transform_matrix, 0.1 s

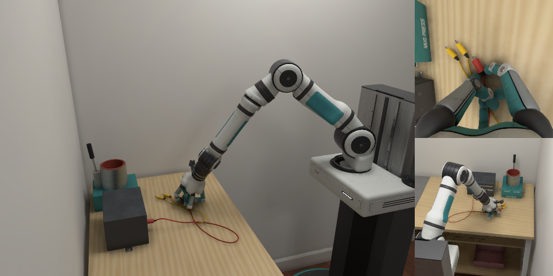R 655 -252 14, 35 -38 -85, -44 73 -51, 39, tips 0 28 100, 15 -5 147, 16 22 108, -16 21 108, -16 -5 147. Base. Camera 906 969 773, -26 -89 -37, -96 28 -1
matrix: -0.825 -0.443 0.351 0.655 -0.559 0.735 -0.384 -0.252 -0.087 -0.513 -0.854 0.014; gripper: 0.039; thumb: 0.000 0.028 0.100; index: 0.015 -0.005 0.147; middle: 0.016 0.022 0.108; ring: -0.016 0.021 0.108; little: -0.016 -0.005 0.147
base: 0.000 0.000 0.000

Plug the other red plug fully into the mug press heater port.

matrix: -0.825 -0.444 0.351 0.655 -0.559 0.735 -0.384 -0.253 -0.087 -0.513 -0.854 0.011; gripper: 0.038; index: 0.016 -0.005 0.147; middle: 0.016 0.022 0.109; ring: -0.016 0.022 0.109; little: -0.015 -0.005 0.147
